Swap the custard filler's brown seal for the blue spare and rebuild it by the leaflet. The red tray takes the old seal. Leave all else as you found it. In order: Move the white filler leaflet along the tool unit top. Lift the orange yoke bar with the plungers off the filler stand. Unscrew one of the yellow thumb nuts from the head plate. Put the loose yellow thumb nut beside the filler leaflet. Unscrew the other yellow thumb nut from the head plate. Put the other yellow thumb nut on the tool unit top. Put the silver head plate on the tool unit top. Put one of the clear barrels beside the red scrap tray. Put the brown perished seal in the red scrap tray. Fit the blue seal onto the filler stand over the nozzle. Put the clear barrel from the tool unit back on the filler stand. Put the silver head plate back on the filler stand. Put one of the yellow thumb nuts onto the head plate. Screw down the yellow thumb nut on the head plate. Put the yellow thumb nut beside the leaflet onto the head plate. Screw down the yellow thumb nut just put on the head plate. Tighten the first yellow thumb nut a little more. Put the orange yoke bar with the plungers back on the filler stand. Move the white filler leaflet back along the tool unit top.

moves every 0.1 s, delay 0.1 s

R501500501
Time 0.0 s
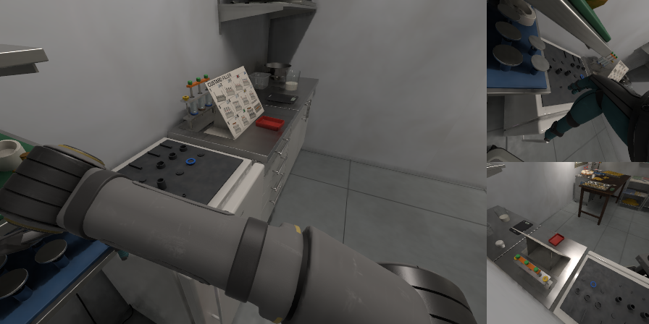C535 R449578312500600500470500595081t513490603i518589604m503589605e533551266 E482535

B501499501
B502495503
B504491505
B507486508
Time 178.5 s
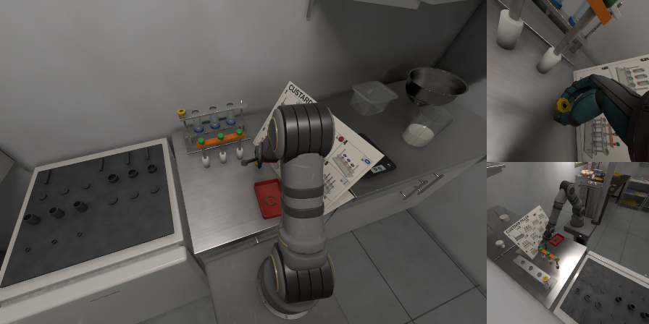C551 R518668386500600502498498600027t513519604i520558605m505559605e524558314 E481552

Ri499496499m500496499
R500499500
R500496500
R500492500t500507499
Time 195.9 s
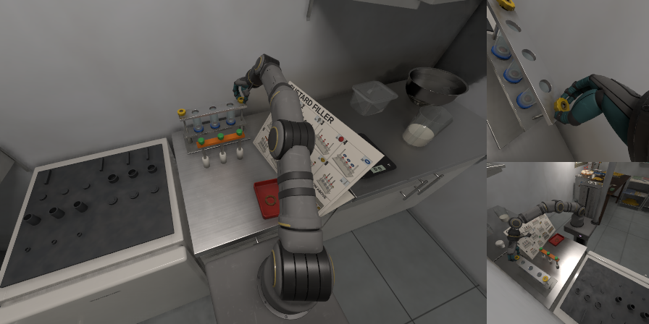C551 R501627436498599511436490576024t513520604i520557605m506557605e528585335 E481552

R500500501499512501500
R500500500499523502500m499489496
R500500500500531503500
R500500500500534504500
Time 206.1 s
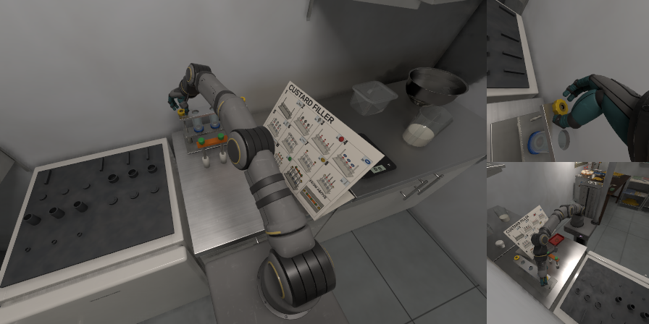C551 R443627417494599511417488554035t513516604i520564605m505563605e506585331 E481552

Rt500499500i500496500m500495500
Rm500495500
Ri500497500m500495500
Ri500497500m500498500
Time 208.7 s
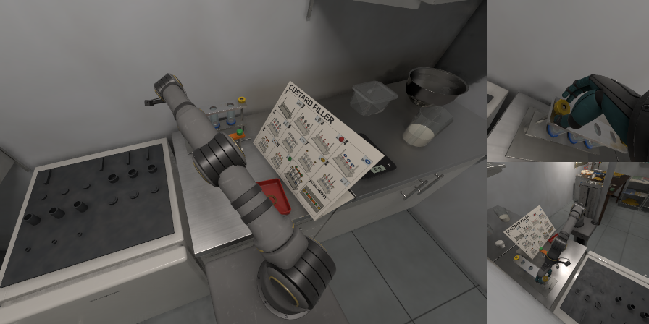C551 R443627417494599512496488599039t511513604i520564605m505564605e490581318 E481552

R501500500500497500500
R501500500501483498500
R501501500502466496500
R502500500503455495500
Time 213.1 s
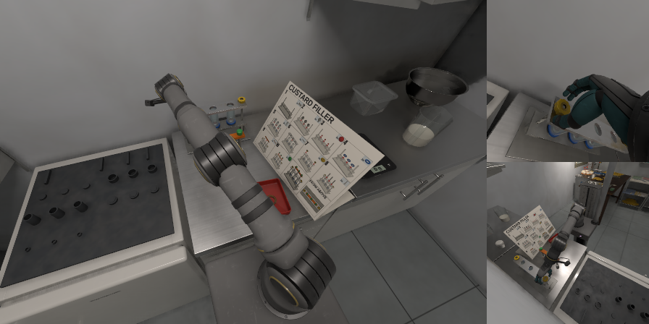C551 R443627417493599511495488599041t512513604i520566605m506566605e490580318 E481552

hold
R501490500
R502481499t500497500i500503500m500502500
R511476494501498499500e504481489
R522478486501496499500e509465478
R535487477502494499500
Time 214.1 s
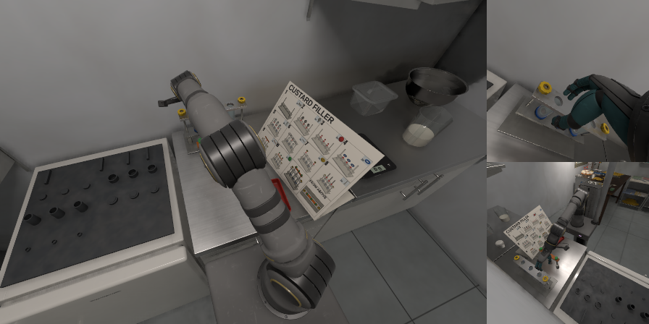C551 R460619406494599515485484597046t512510604i520568605m506568605e502557302 E481552

R548508468502491498500
R544509470502492498500
R539512474502493498500
R527516482501495499500
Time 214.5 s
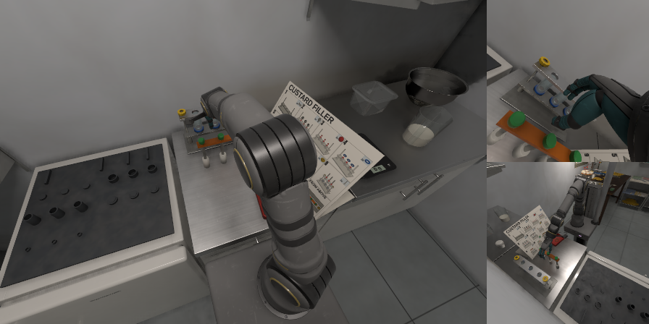C551 R476622394494598519474480594046t512510604i520568605m506568605e515549293 E481552

R515518491
R506513497
hold
hold
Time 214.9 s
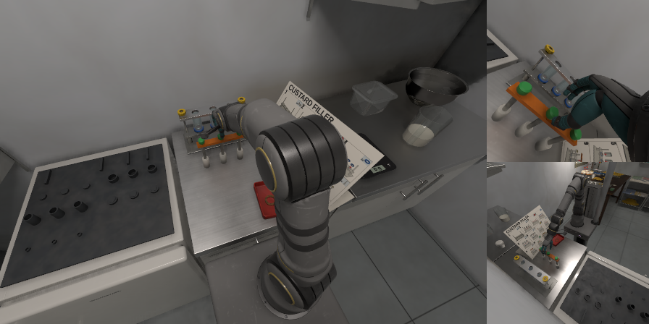C551 R481627390494598519470480593046t512510604i520568605m506568605e518549293 E481552

R501500501
hold
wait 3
R500507500
R500514500
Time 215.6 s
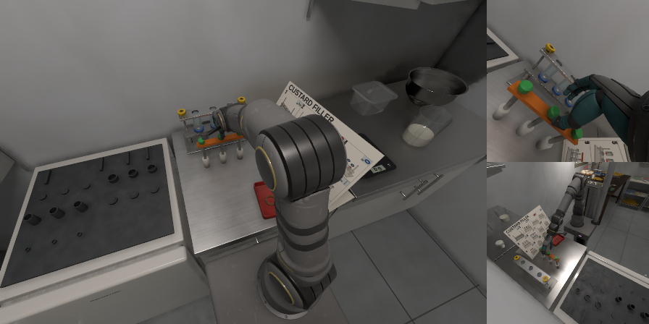C551 R482627390494598519470480593046t512510604i520568605m506568605e518549293 E481552

R501520501
R501521501500499500500
R501520501
R501516500
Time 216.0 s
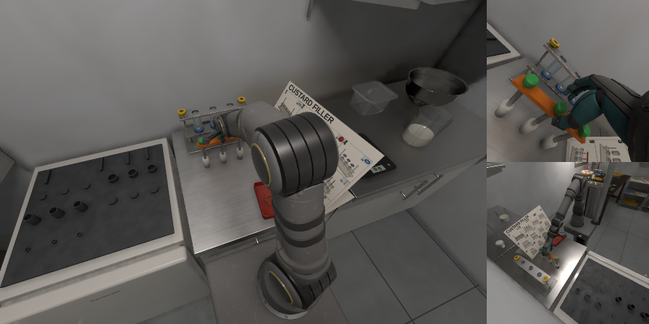C551 R482635390494598519470480593046t512510604i520568605m506568605e516550297 E481552

R500510500
hold
hold
Rt501504500i500497500m500497500
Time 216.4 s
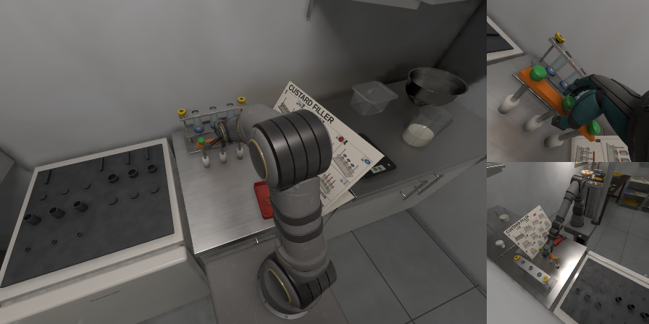C551 R482638390494598519470480593046t512510604i520568605m506568605e516551298 E481552

Rt501506500i500495500m500495500
Ri500495500m500495500
Rt500505500i500495500m500495500
Rt500504500i500496500m500495500
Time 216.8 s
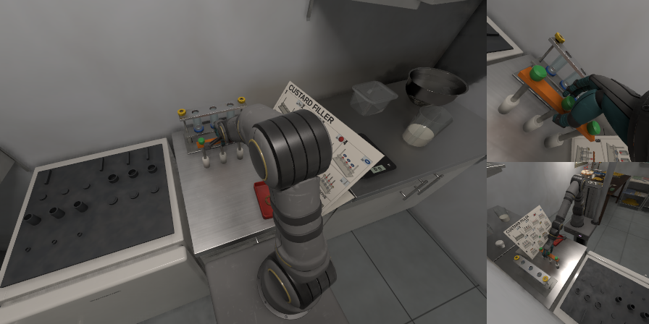C551 R482638390494598519470480593035t513516604i520563605m506563605e516551298 E481552

Rt500504500i500496500m500495500
Rt500504500i500496500m500495500
Rt500504500i500496500m500495500
Rt500504500i500496500m500495500
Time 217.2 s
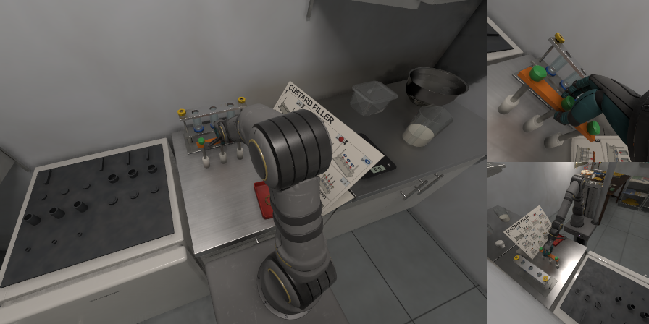C551 R482638390494598519470480593025t513520604i520558605m506557605e516551298 E481552

Rt500504500i500496500m500495500
Rt500499500i500496500m500499500
Ri500496500
Rt500506499i499499500m499497499
Rt501513497i499498499m499494498
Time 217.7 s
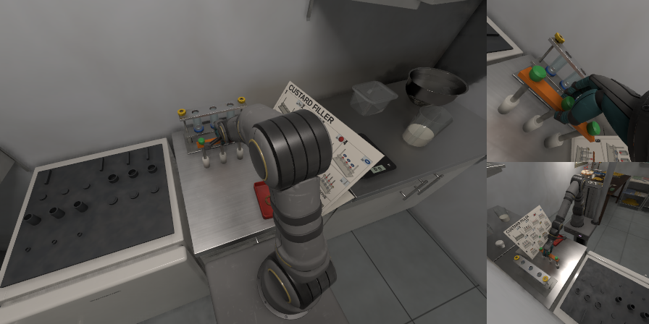C551 R482638390494598519470480593023t513519605i520555605m506555606e516551298 E481552

Rt501517496i499496498m499492497
Rt501515496i499495498
Ri499494498m500492497
hold
R501500501
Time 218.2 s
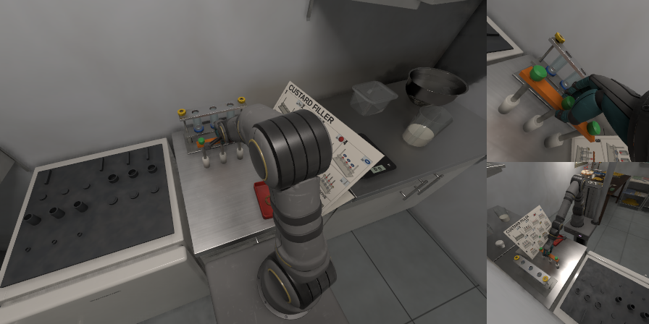C551 R482638390494598519470480593020t513522604i519555605m505554606e516551298 E481552

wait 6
R500500501
hold
hold
hold
R500497501
R500493501
R501490501
R501489500
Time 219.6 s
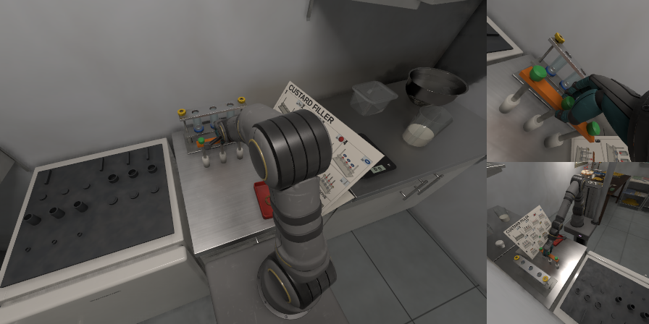C551 R482637390494598519469480593020t513522604i519555605m505554606e516551298 E481552

hold
R500495500
hold
hold
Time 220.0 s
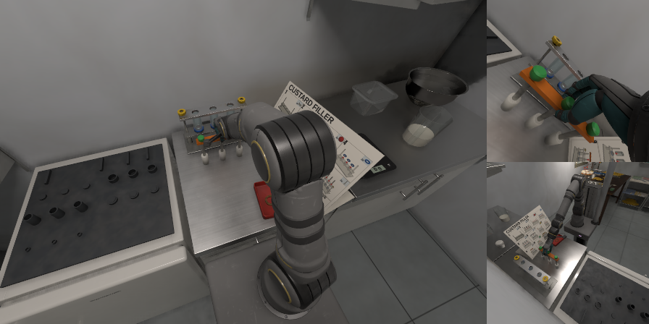C551 R482635390494598519470480593020t513522604i519555605m505554606e517550297 E481552

Rt500514496i500495499
hold
hold
hold
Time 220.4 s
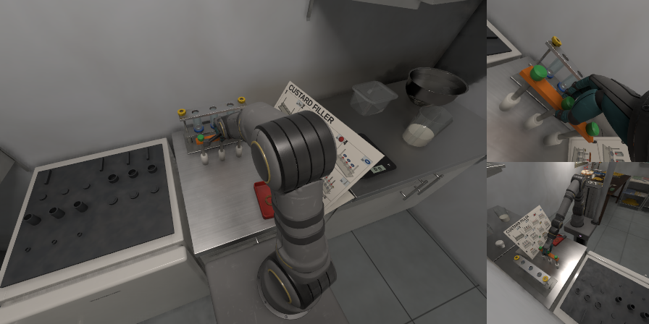C551 R482635390494598519470480593020t513522604i520555605m505554606e517550297 E481552

hold
hold
hold
hold
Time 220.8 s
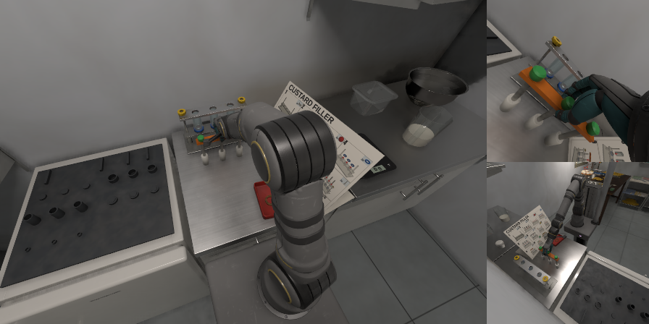C551 R482635390494598519470480593020t513522604i520555605m505554606e517550297 E481552

hold
hold
hold
hold
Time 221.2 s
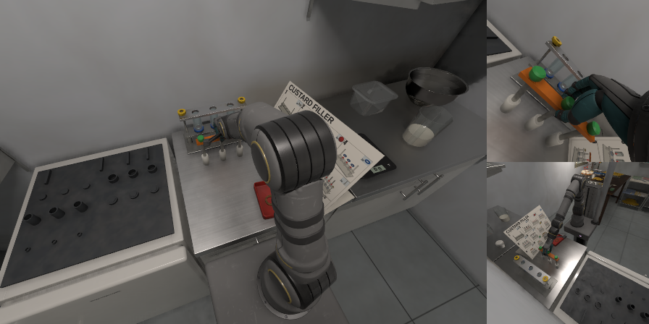C551 R482635390494598519470480593020t513522604i520555605m505554606e517550297 E481552

hold
R501489500
R501477501
R500463502
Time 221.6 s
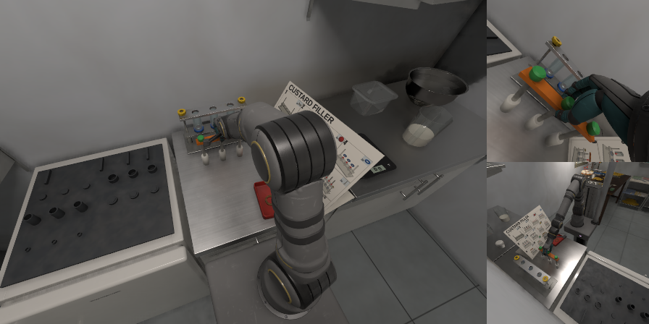C551 R482633390494598519470480593020t513522604i520555605m505554606e517550295 E481552

R500454505
R498448513500500499500
R495447522499500499500
R492450530
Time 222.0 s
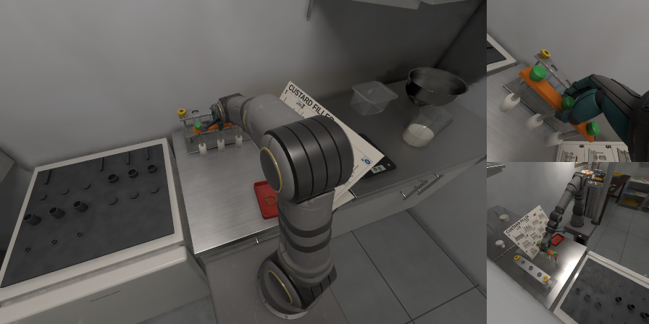C551 R481619392494598519469480593020t513522604i520555605m505554606e519548292 E481552

R491453536499500500500
R490455538
R490456539499500500500
R490457540
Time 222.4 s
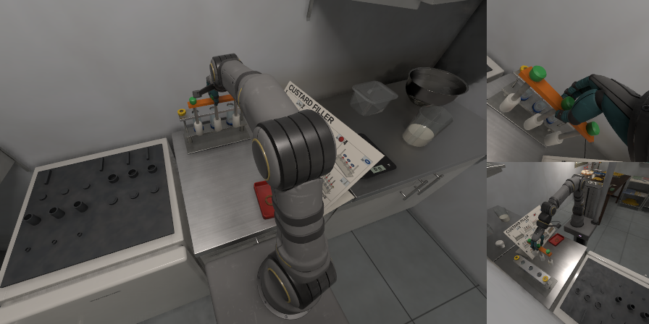C551 R478600406495598517469483594020t513522604i520555605m505554606e515553302 E481552

R490462541500499500500
R490481540500499500500
R490502536
R491515527
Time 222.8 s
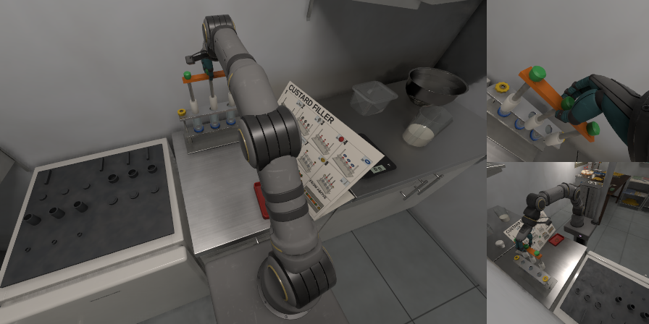C551 R474590420496599515468485594020t513522604i520555605m505554606e510566319 E481552

R495517517
R498511507
R500504502
hold
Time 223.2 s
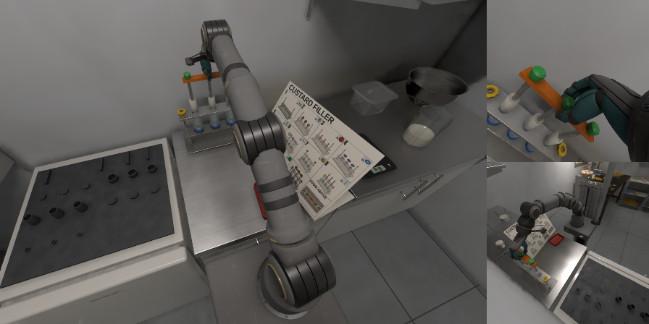C551 R472596426495599515468484594020t513522604i520555605m505554606e509571323 E481552

hold
hold
hold
hold
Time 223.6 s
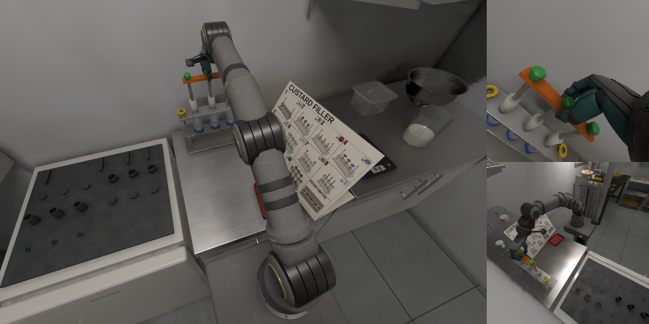C551 R472596426495599515468484593020t513522604i520555605m505554606e509571323 E481552

R501497499
hold
hold
hold
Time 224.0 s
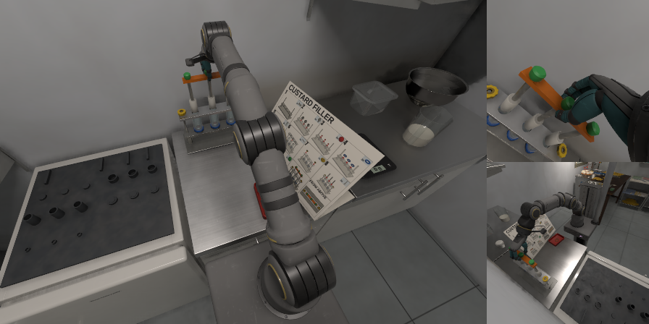C551 R472596426495599516468484593020t513522604i520555605m505554606e509571323 E481552

hold
hold
R501499499
hold
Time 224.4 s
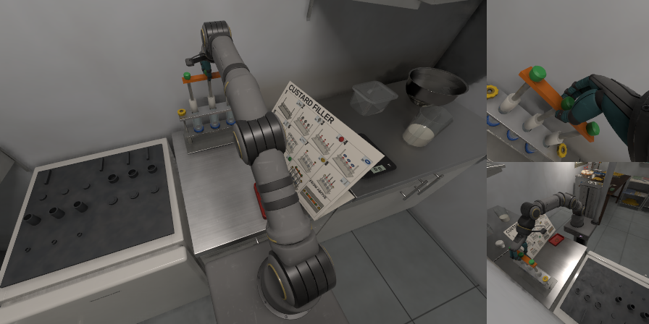C551 R472596426495599516468484593020t513522604i520555605m505554606e509571323 E481552

R502498499499500500500
R502498499
hold
R501498499
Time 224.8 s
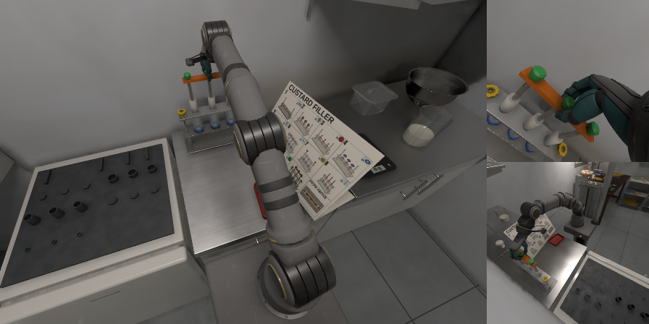C551 R472596426495599515468485594020t513522604i520555605m505554606e509571323 E481552

hold
hold
hold
hold
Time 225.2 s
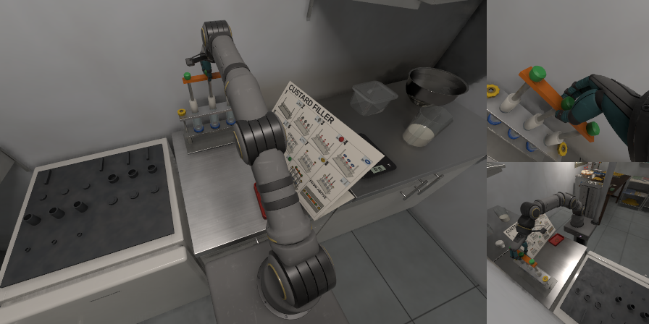C551 R472596426495599515468485594020t513522604i520555605m505554606e509571323 E481552

hold
R500499500
R500503500
R501505500
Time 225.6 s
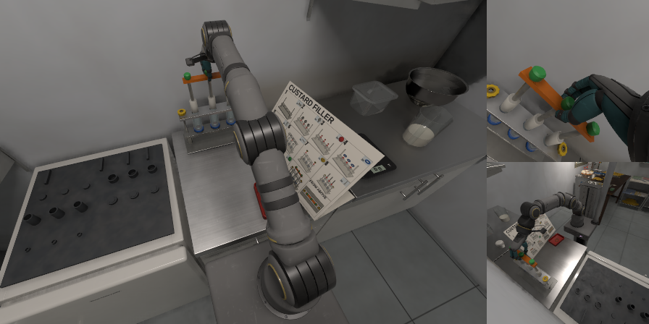C551 R472596426495599515468485594020t513522604i520555605m505554606e509571323 E481552

R501504499
hold
hold
R501499500
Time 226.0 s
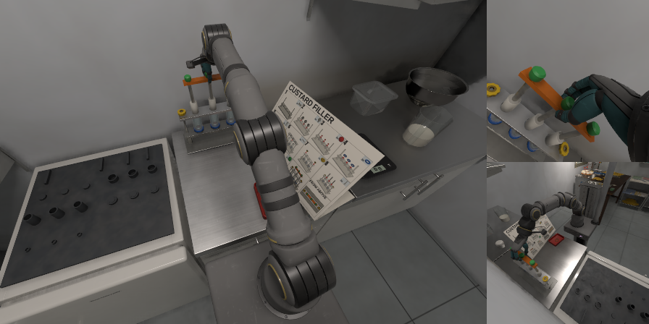C551 R472597426495599515468485594020t513522604i520555605m505554606e509570322 E481552

hold
hold
hold
R501502500
R501505500
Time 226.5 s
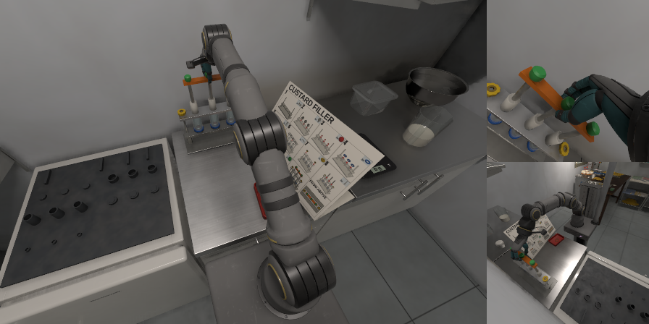C551 R472598426495599515468485594020t513522604i520555605m505554606e509570322 E481552

R501506500
R501506500
hold
hold
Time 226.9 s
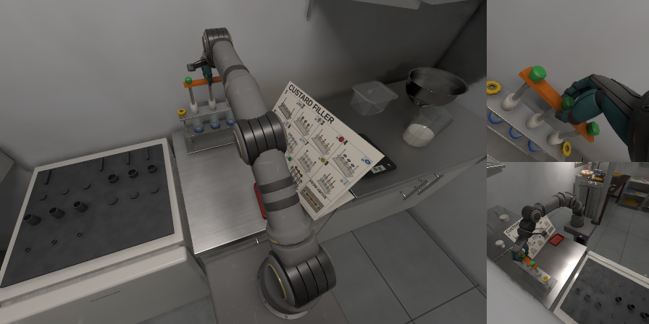C551 R472600426495599515468485594020t513522604i520555605m505554606e509570322 E481552

hold
R501505499
R501512499
R500518499
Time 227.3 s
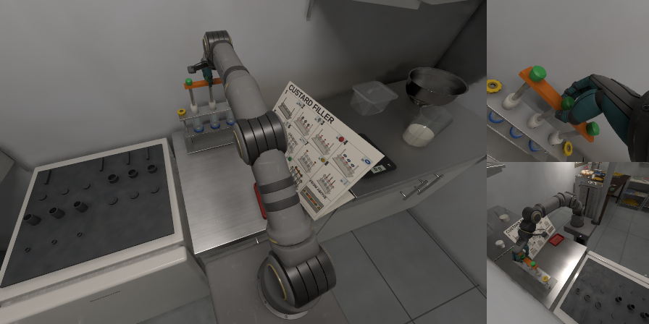C551 R472603426495599515468485594020t513522604i520555605m505554606e509569321 E481552

R500521499
R501522499500500499500
R501522500
R501518500
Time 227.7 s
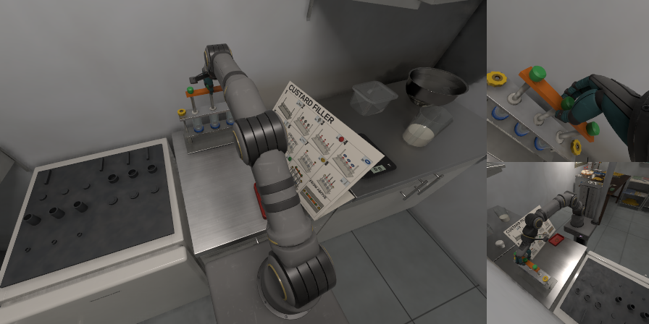C551 R472611426496599515468485594020t513522604i520555605m505554606e509569321 E481552

R501515500t500510498i499496499m500493498
R501509499t500503499i500499499m500498499
Rt500499500i500501500m500501500
Rt500499500i500502500m500502500
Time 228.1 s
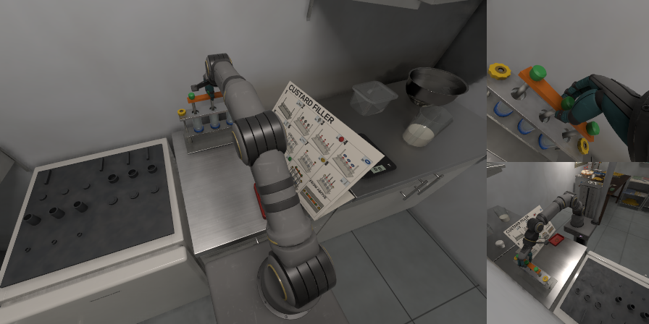C551 R472615426496599515468485594021t513521605i520555605m506554606e509569321 E481552

Rt500499500i500502500m500502500
Rt500498500i500503500m500502500
Rt500495500i500505501m500507500
Rt500490500i500511501m500512500
Ri500509500m500510499
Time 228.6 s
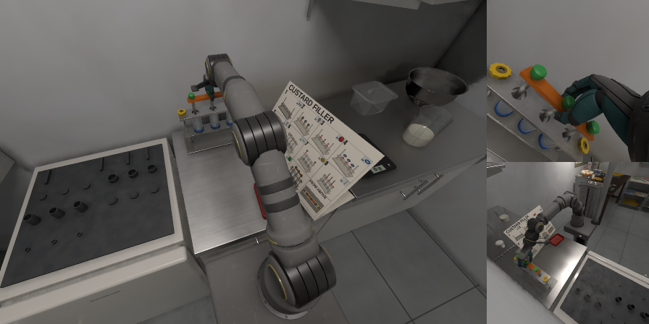C551 R472615426496599515468485594027t513519605i520559605m506559606e509569321 E481552

hold
hold
Ri500501500
Ri500501500
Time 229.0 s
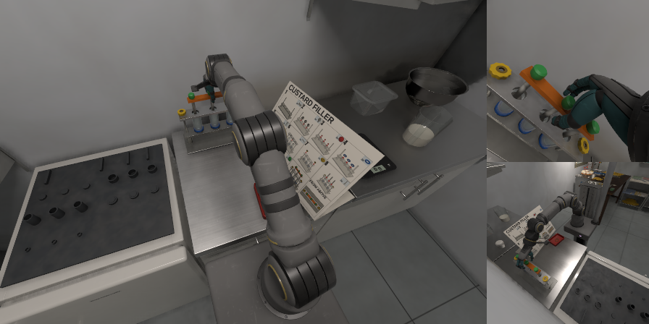C551 R472615426496599515468485594046t513510605i520569605m506568605e509569321 E481552

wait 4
R500500501
hold
hold
hold
R501488500
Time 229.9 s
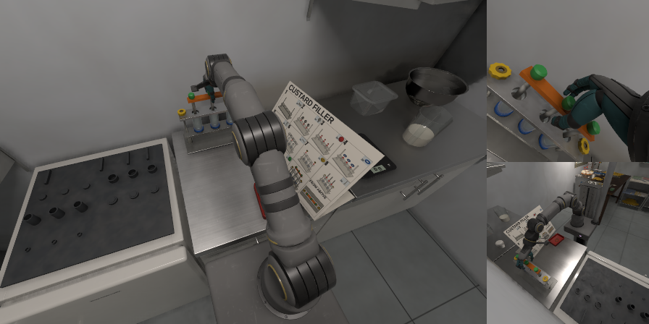C551 R472616426496599515468485594046t513510605i520569605m506568605e509569321 E481552

R502476500500501500500t500503500i500497500m500498500
R510465497499504500500t500502500i500499500m500499500
R519464494497508499500t500507500i500497500m500497500
R533473489495513499500t500503500i500497500m500496500
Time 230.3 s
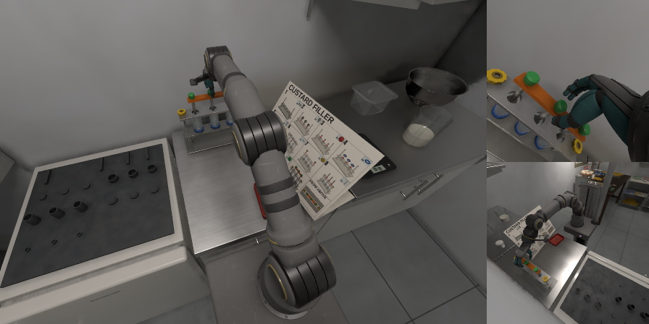C551 R474607426497599514471486595043t513512605i520567605m506567605e510567320 E481552

R544485485493517498500t500505500m500498500
R551493483492520499500t500501500m500499500
R553495483491521499500t500504500i500498500m500499500
R553496483491521500500t500499500i500499500
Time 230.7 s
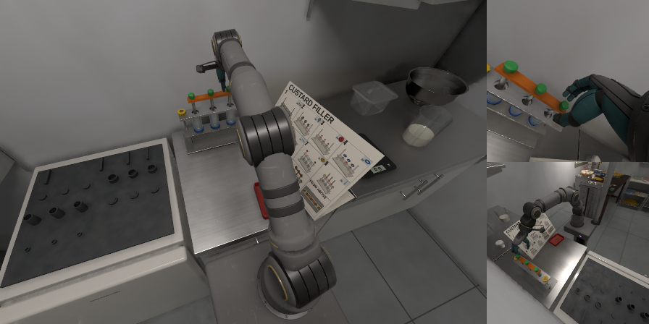C551 R490601420500600506492494599036t513516605i520564605m506565605e512561314 E481552

R553497483491520500500
R553497482491520500500
R553497482491521501500
R553497482491521501500
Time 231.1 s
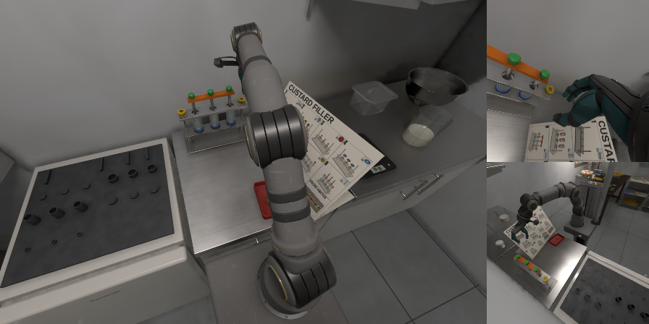C551 R509600413500600495518505598036t513515605i520563605m506564605e516558311 E481552

R554497483492521502500
R554497483492520503500
R554497483492520503500
R553497483492520504500
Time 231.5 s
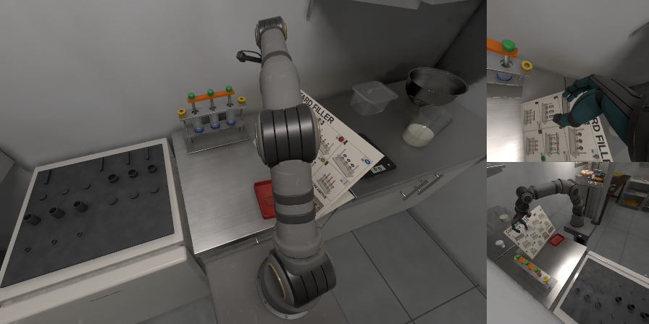C551 R528599406493599486542516589036t513515605i520563605m506564605e520556310 E481552

R553497482492521504500
R554497482493521505500
R554497482493521505500
R554497482494520505500e514506510
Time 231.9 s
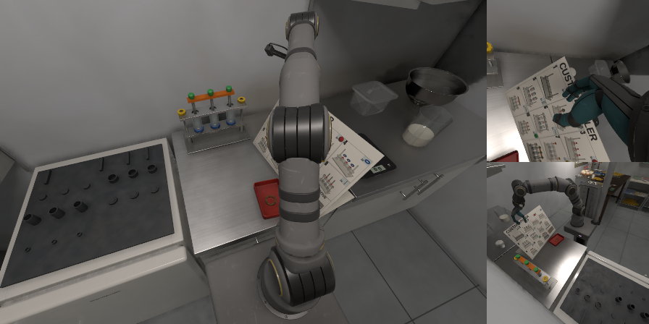C551 R547598399483596480563526573036t513515605i520563605m506564605e525557312 E481552

R554497482494520506500
R551497483495519506500
R548498484495518506500
R538500487496515504500
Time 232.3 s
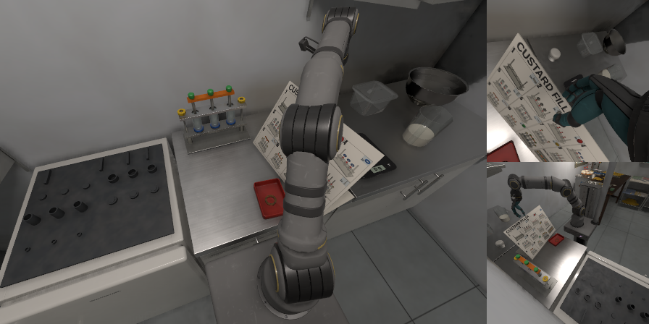C551 R564597393472594479575535556036t513515605i520563605m506564605e530559315 E481552

R528502490498511503500
R515503495499506502500
hold
hold
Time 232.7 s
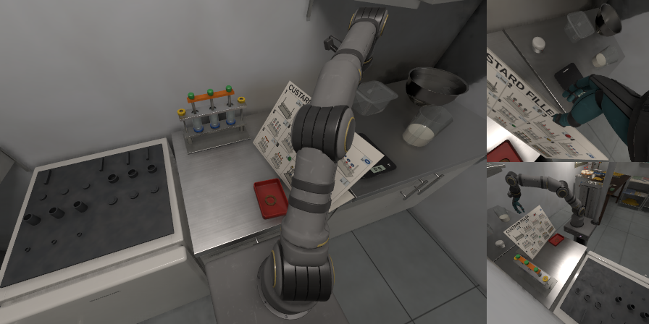C551 R575597389464591481581541543036t513515605i520563605m506564605e535561317 E481552

hold
hold
hold
R498507497
R496514493
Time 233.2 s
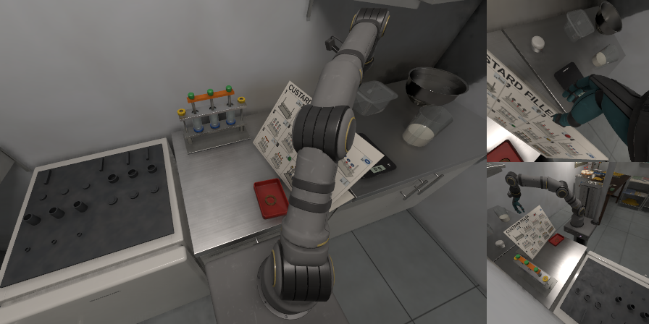C551 R575598388464591481581541542036t513515605i520563605m506564605e535561317 E481552

R493521492
R491523493
R491523495
R492519496
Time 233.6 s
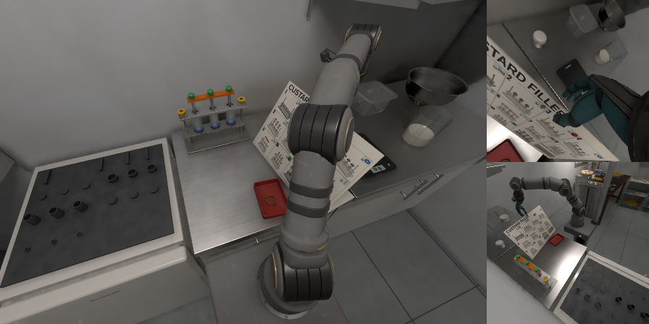C551 R572606386464591481581541542036t513515605i520563605m506564605e531558313 E481552

R495512498
hold
hold
Rt500503500i500497500m500498500
